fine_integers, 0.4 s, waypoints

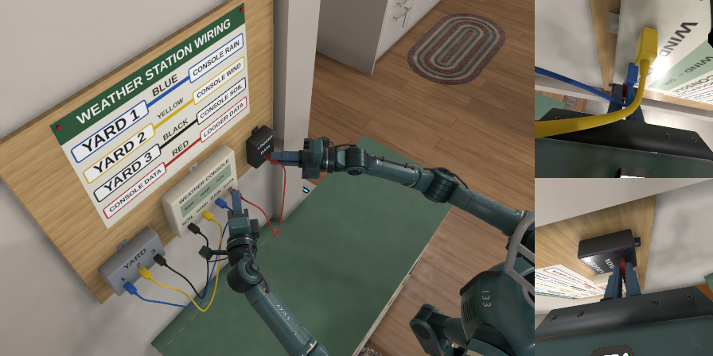R 716 110 440, 80 59 0, 0 0 -100, 8. L 711 268 439, 73 -69 0, 0 0 100, 8. Base. Camera 254 697 1304, 40 -48 -79, -77 -63 -1
71550,11016,44005,-14467,7247,-7347,771,71078,26808,43858,14764,6333,6408,770,0,0,0

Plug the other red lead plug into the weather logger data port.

72148,10649,43810,-14430,7414,-7499,0,71056,26763,43938,14757,6347,6409,0,0,0,0
